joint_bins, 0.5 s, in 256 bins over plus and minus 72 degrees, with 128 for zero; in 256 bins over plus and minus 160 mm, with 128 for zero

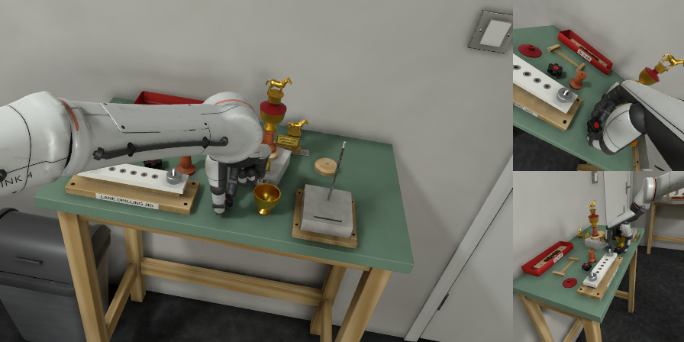R joints 23 26 84 17 47 -61, 732 -187 891, 0 0 -100, 99 15 0, 34, tips 21 36 177, 34 91 178, 9 92 178, -14 57 93, -31 55 84. Torso joints 370. Camera 79 -402 1513, 76 18 -62, 31 -94 11

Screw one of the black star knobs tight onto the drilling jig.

127 125 115 122 154 111 29 129 138 125 127 122 127 128 124 127 128 128 122 129 130 122 128
